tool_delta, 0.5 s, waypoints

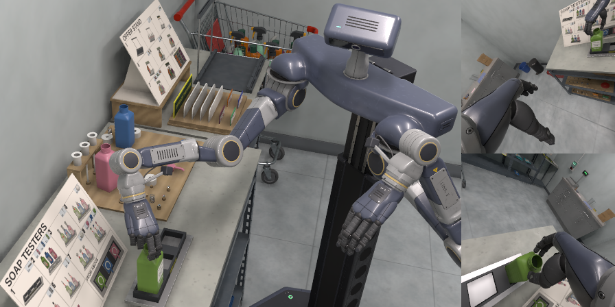R -141 1111 1142, 3 100 0, 43 -1 -90, 41, tips 15 18 125, 24 75 126, 6 73 125, -10 42 58, -21 40 52. L 352 905 1008, 0 100 0, 80 0 60, 96, tips 15 12 123, 21 -106 124, 4 -106 125, -13 -107 122, -28 -104 102. Base. Camera 1286, 4 57 82, 100 -6 0

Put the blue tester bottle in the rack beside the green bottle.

R501499481500500501506t500498500i500503500m500504500r500499507l501499506 L500500500 B500500500
